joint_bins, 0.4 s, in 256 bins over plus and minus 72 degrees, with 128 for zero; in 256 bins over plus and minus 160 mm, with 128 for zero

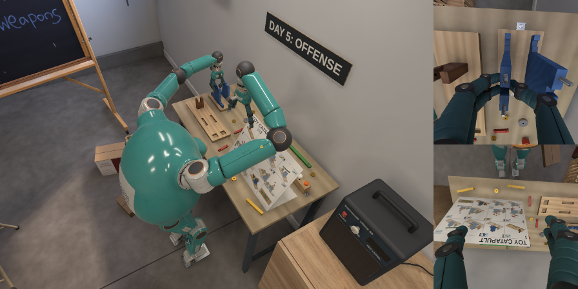R joints 117 47 -51 100 117 -115 -2, 366 -63 405, 0 0 -100, 0 100 0, 126, tips 0 -75 146, 12 74 147, -12 74 147. L joints 83 61 -56 42 -98 93 -8, 594 478 132, -1 0 -100, 99 -11 -1, 7, tips 0 11 145, 12 -13 146, -12 -13 146. Torso joints 464. Base. Camera -215 -740 1204, 36 55 -75, 83 -56 -1

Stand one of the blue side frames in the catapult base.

128 128 128 128 128 128 128 255 128 128 128 128 128 128 128 128 128 134 130 128 128 128 134 128 0 128 128 128 128 128 128 128 128 128 128 128 128 128
